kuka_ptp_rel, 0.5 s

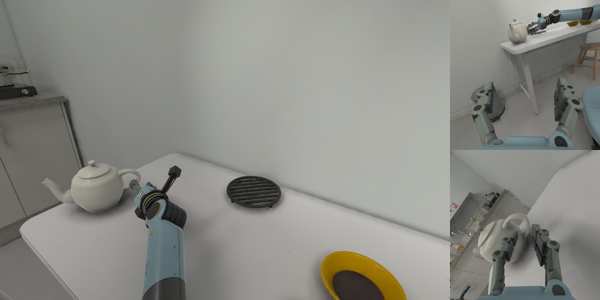R joints 10 11 94 -119 30 -3, 628 -217 70, 90 39 -18, 16 -68 -71, 29. L joints 13 35 52 -57 88 -127, 454 354 -17, 38 -92 -10, -91 -34 -25, 104. Torso joints 368. Camera 19 -361 441, 90 -17 -40, -18 -98 0

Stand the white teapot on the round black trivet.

R: PTP_REL {A1 6.08, A2 -3.95, A3 -10.66, A4 4.67, A5 -1.60, A6 -10.19}
L: PTP_REL {A1 -0.08, A2 0.02, A3 0.14, A4 0.04, A5 -0.06, A6 0.03}
